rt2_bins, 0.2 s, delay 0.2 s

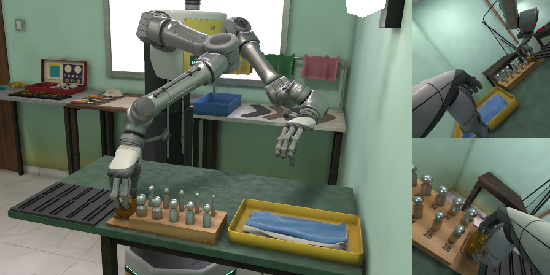R 494 -613 832, 1 0 -100, 50 -87 0, 38, tips 14 24 134, 26 78 136, 7 79 136, -12 47 60. L 716 -213 927, 13 -48 -87, -24 84 -49, 93, tips 10 4 133, 25 -106 136, 6 -106 136, -11 -107 132. Base. Camera 1356 -1152 1303, -69 66 -28, 69 73 2

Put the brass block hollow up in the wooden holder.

0 128 128 127 128 128 128 197 128 128 128 128 128 128 128 128 128 128 128 128 128 128 128 128 128 128 24 128 128 128 128 128 128 128 128 128 128 128 128 128 128 128
